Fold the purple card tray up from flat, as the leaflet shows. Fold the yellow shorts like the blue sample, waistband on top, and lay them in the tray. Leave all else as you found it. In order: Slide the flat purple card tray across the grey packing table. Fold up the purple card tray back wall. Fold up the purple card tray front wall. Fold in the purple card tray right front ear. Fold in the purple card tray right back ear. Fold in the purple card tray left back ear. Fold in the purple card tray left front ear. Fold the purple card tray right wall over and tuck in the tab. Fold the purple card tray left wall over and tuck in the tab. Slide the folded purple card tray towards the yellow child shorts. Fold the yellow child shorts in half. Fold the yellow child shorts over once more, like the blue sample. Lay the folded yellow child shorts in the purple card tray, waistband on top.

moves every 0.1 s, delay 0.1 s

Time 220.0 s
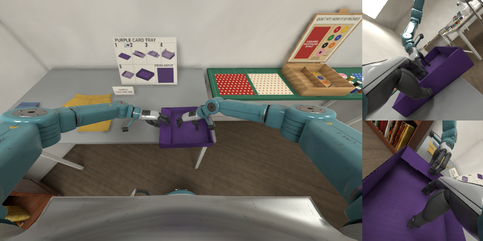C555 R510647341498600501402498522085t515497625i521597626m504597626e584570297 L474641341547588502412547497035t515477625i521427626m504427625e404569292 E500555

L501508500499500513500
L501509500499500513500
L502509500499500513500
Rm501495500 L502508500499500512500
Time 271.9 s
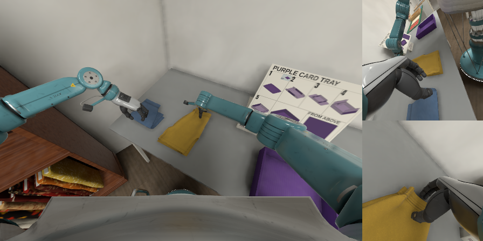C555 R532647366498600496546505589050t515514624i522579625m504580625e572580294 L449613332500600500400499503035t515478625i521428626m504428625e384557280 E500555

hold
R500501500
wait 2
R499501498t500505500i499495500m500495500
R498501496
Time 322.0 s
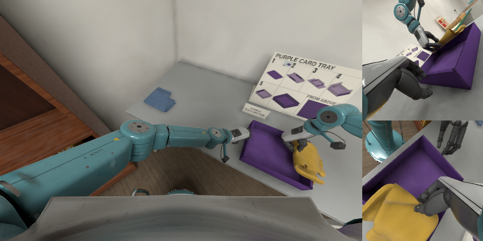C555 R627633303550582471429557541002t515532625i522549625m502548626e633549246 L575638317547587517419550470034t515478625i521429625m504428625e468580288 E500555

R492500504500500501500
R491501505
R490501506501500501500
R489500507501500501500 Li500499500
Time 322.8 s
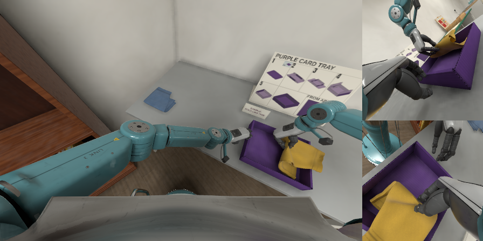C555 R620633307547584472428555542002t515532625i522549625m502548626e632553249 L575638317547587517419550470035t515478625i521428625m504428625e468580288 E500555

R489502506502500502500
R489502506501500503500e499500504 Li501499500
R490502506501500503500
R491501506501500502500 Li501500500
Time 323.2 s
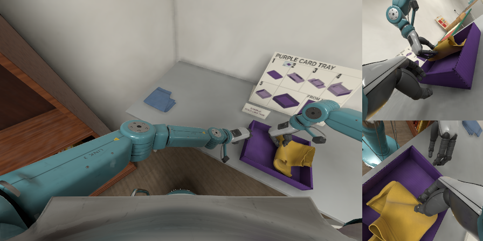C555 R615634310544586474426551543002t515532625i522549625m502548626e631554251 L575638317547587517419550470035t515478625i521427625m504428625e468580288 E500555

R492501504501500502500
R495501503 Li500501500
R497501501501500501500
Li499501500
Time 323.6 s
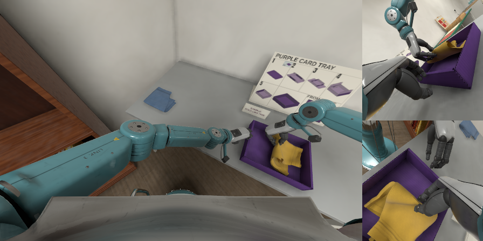C555 R612635312542587475424549544002t515532625i522549625m502548626e631555252 L575638317547587517419550470035t515478625i522428625m504428625e468580289 E500555

hold
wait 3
R499501501
R498502502501500502500
R496503503502500503500
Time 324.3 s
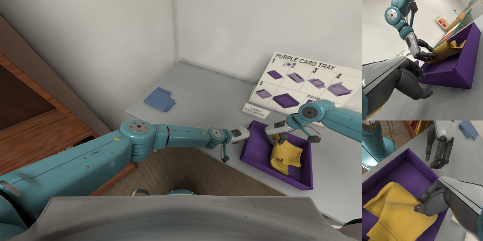C555 R611635312541588476424548544002t515532625i522549625m502548626e631555252 L575638317547587517419550470035t515478625i521429625m504428625e468580289 E500555

R495504503502500504500
R494505503503500505500
R493506503503500505500
R494506503503500505500
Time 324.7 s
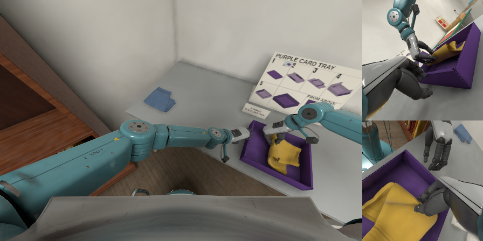C555 R609637313536591479421541546002t515532625i522549625m502548626e631555252 L575638317547587517419550470035t515478625i521429625m504428625e468580288 E500555

R494506504504500506500
R495506503504500507500
R496506502504500507500
R496506502504500507500
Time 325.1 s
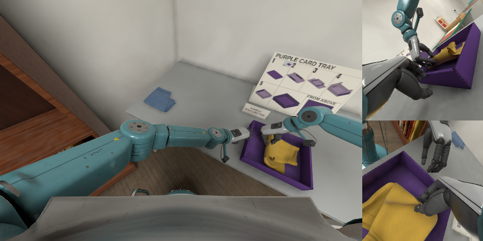C555 R606640315527595484418532547002t515532625i522549625m502548626e631556251 L575638317547587517419550470035t515478625i521429625m504428625e468580289 E500555

R497507502504500508500
R497507502505500508500
R497506501505500507500
R499505501504500507500
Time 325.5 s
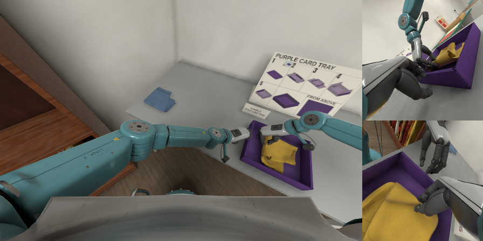C555 R604643316517598490415520549002t515532625i522549625m502548626e631557250 L575638317547587517419550470035t515478625i521429625m504428625e468580289 E500555

R499505501504500506500
R499504501503500505500
R499503500502500504500
hold
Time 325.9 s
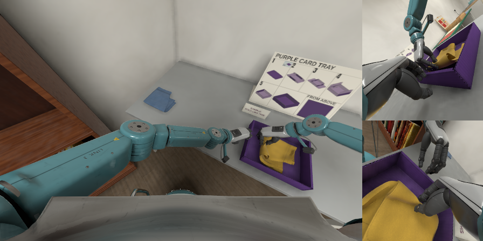C555 R604645316508600495414510550002t515532625i522549625m502549626e631558249 L575638317547587517419550470035t515478625i521429625m504428625e468580289 E500555

Rm503489494
hold
hold
hold
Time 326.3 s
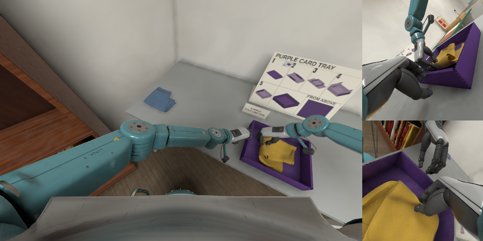C555 R604645316508600495414509550002t515532625i522549625m507549627e631559249 L575638317547587517419550470035t515478625i521429625m504428625e468580289 E500555

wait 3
Rt502522492i498492496m497497496
Rt500502497i499512501m497512499
Rt500488500i500521501m498521499
Rt500484500i499523499m499524500
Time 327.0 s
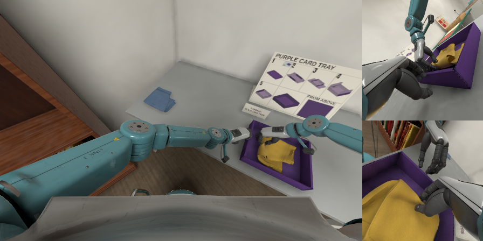C555 R604645316508600495414509550007t515534624i522556626m505556626e631559249 L575638317547587517419550470035t515478625i521429625m504428625e468580289 E500555

Rt500483500i499519498m499516499
Rt500488499i499508499m499507499
Rt500492499i500501500
hold
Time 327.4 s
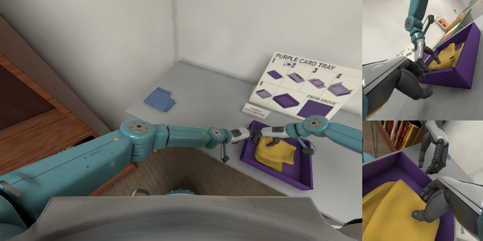C555 R604645316508600495414509550045t515516624i521577625m504575625e631559249 L575638317547587517419550470035t515478625i521429625m504428625e468580289 E500555

Rt500501500
Rt500505501
hold
hold
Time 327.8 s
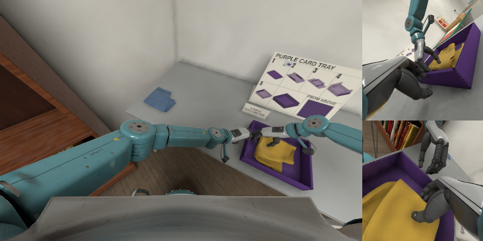C555 R604645316508600495414509550044t515516624i521575625m504575625e631559249 L575638317547587517419550470035t515478625i521429625m504428625e468580289 E500555

Rt500502500
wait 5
R500497500
R500494500501500501500
R500490501501500502500
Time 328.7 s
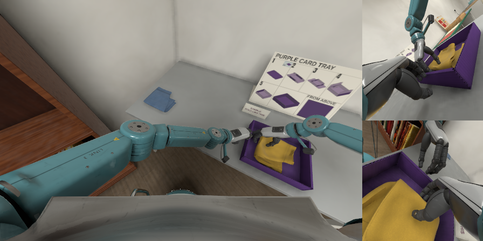C555 R604644316508600495414509550041t515519624i521575625m504575625e631558249 L575638317547587517419550470035t515478625i521429625m504428625e468580289 E500555

R500487500501500502500
R501485499501500502500
R502485498501500502500
R503485498501500503500
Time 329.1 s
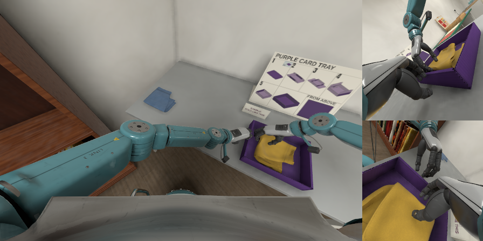C555 R604639316505600497414506550041t515519624i521575625m504575625e632555247 L575638317547587517419550470035t515478625i521429625m504428625e468580288 E500555

R504485498501500503500
R505486498501500502500
R504487498501500501500
R503489498501500501500
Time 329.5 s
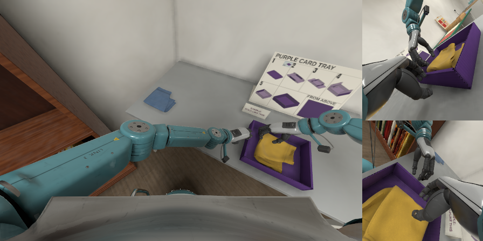C555 R605632315502600499414502550041t515519624i521575625m504575625e634550244 L575638317547587517419550470035t515478625i521429625m504428625e468580289 E500555

R502492498501500501500
hold
hold
hold
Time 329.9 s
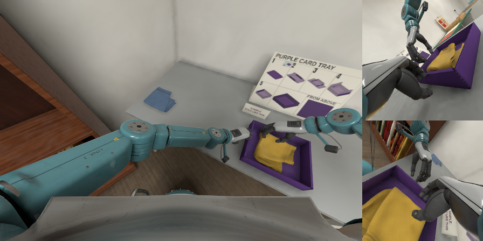C555 R606629315500600500414500550041t515519624i521575625m504575625e634548243 L575638317547587517419550470035t515478625i521429625m504428625e468580289 E500555

R502500499500503500500 L496499500
R504500498500507500500 L491498499
R505500496500511500500 L486497499
R506501495500515501500 L484495498
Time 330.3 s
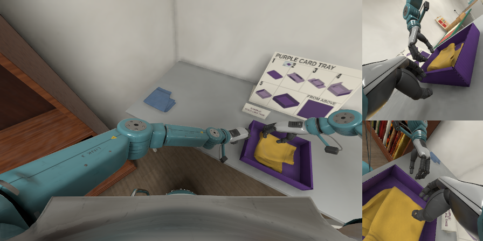C555 R607629314500600500417500556041t515519624i521575625m504575625e634547242 L573637316547587517419550470035t515478625i521429625m504428625e466579290 E500555

R508501494500517500500 L481494498e475504506
R509501494500518500500 L479494498
R508500494500518500500 L478493499500501501500
R509501494500518500500 L480492501499501502500e478492510
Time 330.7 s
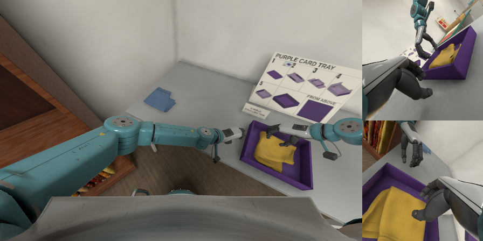C555 R610630312500600500434500575041t515519624i521575625m504575625e635542238 L564635316546587517419550470035t515478625i521429625m504428625e456580293 E500555

R509501494500518500500 L480492501499501503500e480490510
R509501494500518500500 L480491501499502503500e481486511
R508501494500518500500 L481491501499502503500
R508502495500517500500 L482491501499501503500
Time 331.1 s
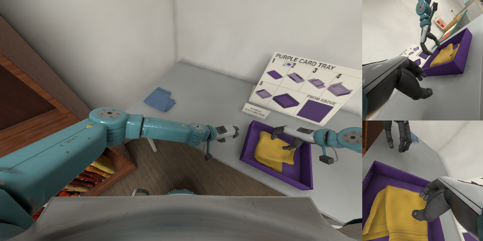C555 R614630309500600500456500590041t515519624i521575625m504575625e635536236 L556631316543589515416546471035t515478625i521429625m504428625e447576297 E500555

R506503496500516500500 L483492500499501503500
R505503496500514500500 L484493501499501502500
R505503496500514500500 L485494501499501502500
R507503496500516500500 L484492501499502503500
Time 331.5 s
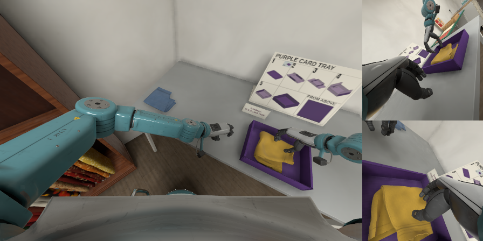C555 R617632307500600499479501598041t515519624i521575625m504575625e635533234 L548628316540591513414542472035t515478625i521429625m504428625e440568302 E500555

R507504496500518500500 L482491501499502503500
R508505496500519500500 L480491501499501503500
R507505496500519500500 L479491501498501503500
R508504496500519500500 L480491501499502504500
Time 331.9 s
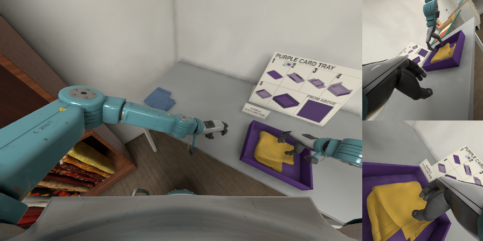C555 R620634305500600499506501600041t515519624i521575625m504575625e635535232 L539624317536592511412538473035t515478625i521429625m504428625e433560304 E500555

R508504495501518500500 L481491500499502504500
R508504495501518500500 L480491501499501503500
R507505495500519500500 L480491501498501503500
R507507495500519500500 L479491501499501503500
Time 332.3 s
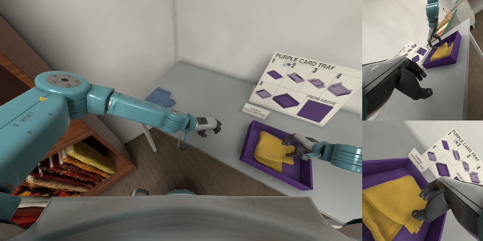C555 R623635303500600500529500596041t515519624i521575625m504575625e635536231 L531621317533594510410534474035t515478625i521429625m504428625e429554306 E500555

R509509495500518500500 L480491500499501503500
R510510494500517499500 L480493499499501504500
R509510494499516499500 L479494499499501504500
R507508496500513500500 L479495499499500504500
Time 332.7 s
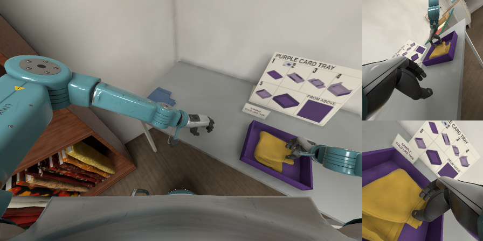C555 R627639301500600500553500585041t515519624i521575625m504575625e635538233 L523617317528596508408529475035t515478625i521429625m504428625e424545306 E500555

R505505497500509500500 L479494498499500504500e492478499
R504504497500505500500 L479495498498500504500
R504505497 L479495498498500504500
R504505497 L479494498499500503500
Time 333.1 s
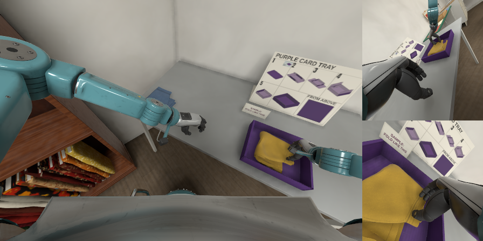C555 R629641300500600500563500578041t515519624i521575625m504575625e635540234 L513615316523597506406524474035t515478625i521429625m504428625e419536305 E500555

R504505497 L478494498499500503500
R504505497 L478495498499500504500
R504505497 L479495499499500504500
R504505497 L481495498499500504500
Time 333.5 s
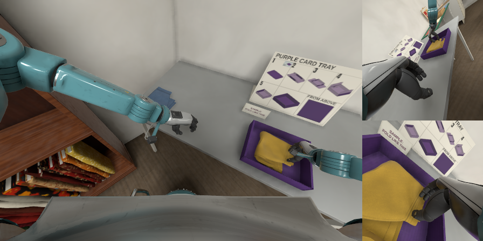C555 R631643298500600500563500578041t515519624i521575625m504575625e635541235 L503612315518598505405518474035t515478625i521429625m504428625e413527303 E500555

R505505497 L482495498499500503500
R505504497 L486496499499500503500
R503504497 L490497499
R502503498 L495499499
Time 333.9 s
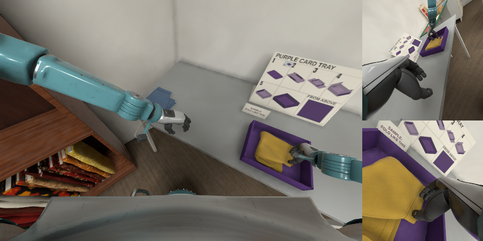C555 R633645297500600500563500578041t516519624i521575625m504575625e635541235 L497610314514599504405514474035t515478625i521429625m504428625e411521301 E500555

Rt499500500 L498500500
hold
hold
R500495500t499496500i500504500m500503500 Lt500503500i500497500m500498500
R500489500t499490500i500510500m500509500 Lt500508500i500491500m500492500
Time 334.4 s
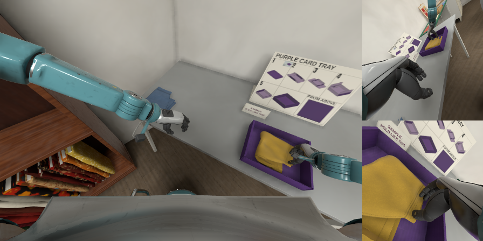C555 R633645297500600500563500578041t515519624i521575625m504575625e635541235 L496610314514599504405514474035t515478625i521429625m504428625e410521300 E500555

R500483500t499482500i500516500m500514500 Lt500514500i500486500m500487500
R500479500t500482500i500517500m500517500 Lt500517500i500484500m500483500
R501476498t501483500i500515500m500517500 Lt500518500i500483500m500482500
R502475496t501484498i500515499m500517500 Lt501515500i500483500m500482500
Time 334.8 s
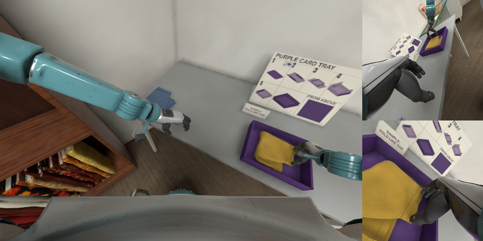C555 R633638297500600500563500578076t515501624i521593626m504592625e635535230 L496610314514599504405514474066t515493625i521413625m504413626e410521300 E500555

R504475492501501499500 Lt500516498i500487499m500484499
R505475490502502498500t500494499i500506499 Lt500511498
R506476488502503498500e496484481 Li500495499m500495500
R507477488502503499500
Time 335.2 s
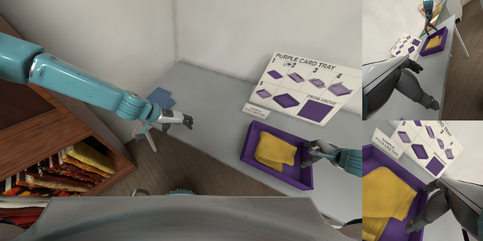C555 R635627293502600502564497577096t515488623i521605624m504605625e634527223 L496610314514599504405514474096t515511623i521397625m504395625e410521300 E500555

R508479486502503499500
R509481484501503499500
R511485482501504499500
R513488480501504499500
